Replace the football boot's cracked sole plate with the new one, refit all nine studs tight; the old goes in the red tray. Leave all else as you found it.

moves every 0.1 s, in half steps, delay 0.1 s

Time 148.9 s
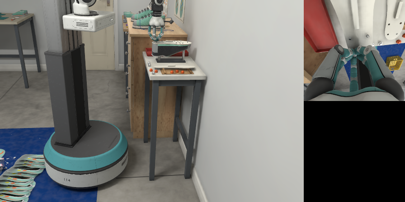C525 R510597705500600500418500442008t500490643i510496644m509510644r490509644l489495644e448455681

R496508496500400500500
R496508496500396500500
R496508496500396500500
R496508496500396500500
R496508496500396498500
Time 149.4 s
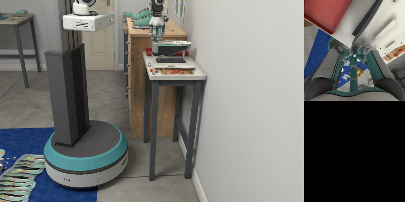C525 R510597705500600500492500400008t500490643i510496644m508510644r490509644l489495644e448455681

R496506496500396498500
R496506496500396500500
R498506496500396500500
R498506496500396500500
R498504496500396500500
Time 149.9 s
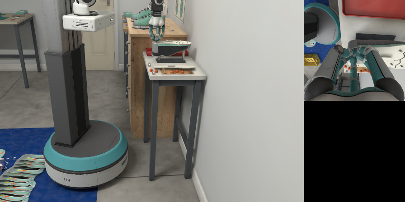C525 R510597705500600500578500437008t500489643i510496644m508509644r490509644l489495644e447454681

R498504496500396500500
R498504496500398500500
R498504496500396500500
R498504496500396500500
R498504496500396500500
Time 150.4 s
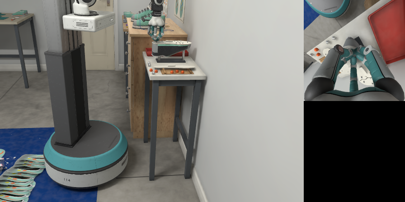C525 R510596705500600500596500529008t500490643i511496644m508510644r490509644l489495644e447454681

R498504496500396500500
R498504498500396500500
R498504498500396500500
R498504498500396500500
R498504498500396500500i473509478m482477478r519478478l526511478
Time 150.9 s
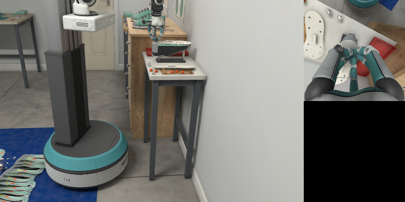C525 R510596704500600500530500595008t500490643i510496644m508510644r490509644l489495644e447454681

R498504498500396498500
R498504498500396498500
R498504498500396500500
R498504498500396500500
R496504498500398498500
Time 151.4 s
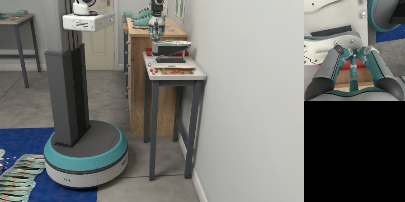C525 R510596704500600500438499579008t500490643i510496644m508510644r490509644l489495644e447454681

R496502498500416498500t500515490i476508480m484479480r518480480l524510480
R496498498498456500500t500507496i486505490m490487490r512488490l514507490
R496494498498506500500t500497501i500500499m498499499r504500499l500502499
R496494498500558500500t500493503i506498502m502505502r500505502l494500502
R496494498502592500500t500492504i507498503m503505503r499506503l493500503
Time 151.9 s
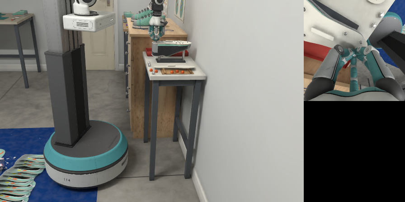C525 R510596705500600500407500538009t500489643i511496644m508510644r490509644l489495644e447454681

R496498498500602500500t500495503i506499503m503505503r498506503l494499503
R498500498500602500500i503500502m501502501r499502501l498499502
R498500500500602500500
R498500498500602500500l501500500
R498500498500602500500i499500499
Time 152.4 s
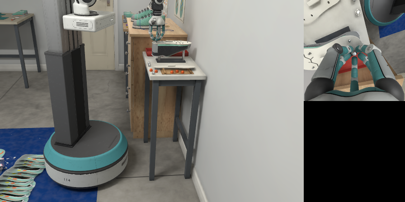C525 R510595705500600500474500597021t500482647i518494647m511515647r490515647l483494647e446454680

R498500498500602500500
R496500498500602500500
R496502498500602500500
R498502498500602500500
R498500498500602500500
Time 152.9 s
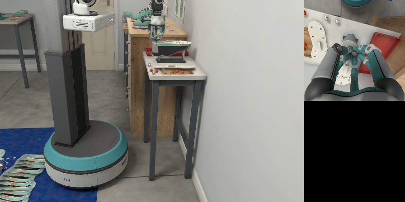C525 R510595704500600500565500576020t500481647i517495646m510515647r490515647l483494647e446454680

R496500498500602500500
R496500498500602500500
R498500498500602500500
R498500498500602500500
R496502498500602500500
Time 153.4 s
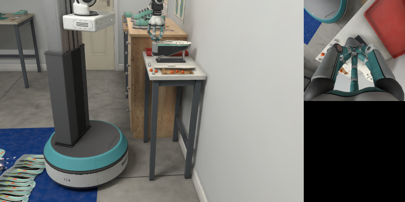C525 R510595704500600500599500490020t500481647i517495646m510515647r490515647l483494647e446454681

R496502498500602498500
R498500498500602498500
R498500500502602500500
R498500500502604500500
R496500498500604500500
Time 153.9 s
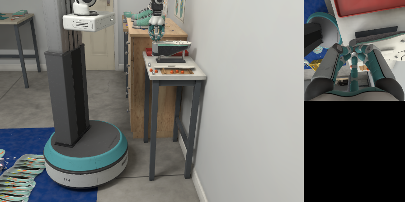C525 R510595705500600500548500412020t500481647i517495646m510515647r490515647l483494647e446454680

R496500498500602500500
R496500498500602500500
R498502498500602500500
R498502498500602500500
R498504498500600500500t500502500m499499500r501498500l502501500
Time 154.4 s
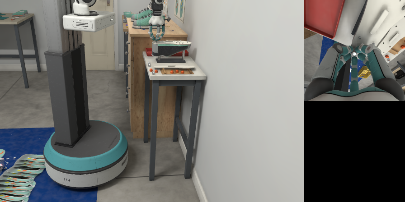C525 R510595705500600500454500411020t500481647i517495646m510515647r490515647l483494647e446454680

R496506498500568500500t500504500i497501501m498497500r502497500l503501500
R496510498500524500500t500506497i493502497m495493496r505493496l508503496
R496508498500470500500t500502499i499500500m499499499r501499499l502501499
R498504498500422498500t500501500i499500500m500499500r500499500
R498504498500400498500t500503499i496501498m498497498r502497498l504502498
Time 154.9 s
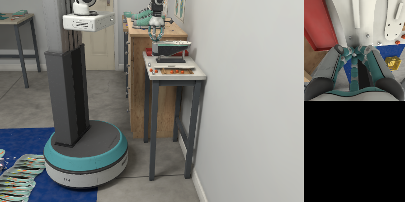C525 R510596705500600500423500436014t500485646i514495646m508512646r491512646l486495646e447454681

R498504498500396500500t500505497i492503496m496493496r505493496l508503496
R498504498500396500500t500505497r506493496
R496504498500394500500i494502497l507504496
R496504498500394500500
R498504498500396500500
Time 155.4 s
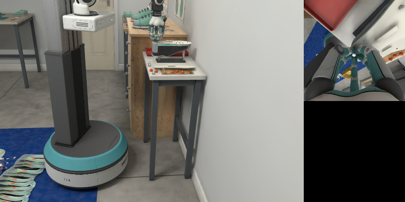C525 R510596705500600500507500400013t500486646i513496646m508512646r491512646l487495646e447454681

R498504498500396500500
R496504498500396500500
R496504498500396500500
R496504498500394500500
R496504498502394500500
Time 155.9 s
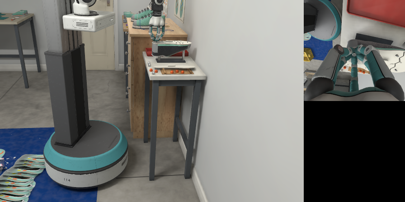C525 R510596705500600500586500449012t500486646i513496646m508511646r492511646l487495646e447454681

R496504498502396500500
R496504498500396500500
R496504498500394500500
R496504498500394500500
R496504496500396500500m496495497l506505497
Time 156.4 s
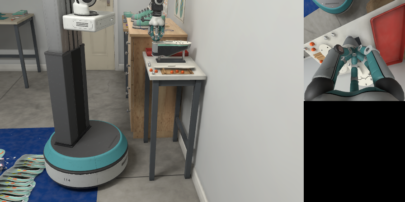C525 R510596705500600500590500543012t500486646i513496646m508511646r492512646l487495646e447454681

R496504498500396500500
R496504498500396500500
R496504498500394500500
R496504498500394500500
R496504498500396500500
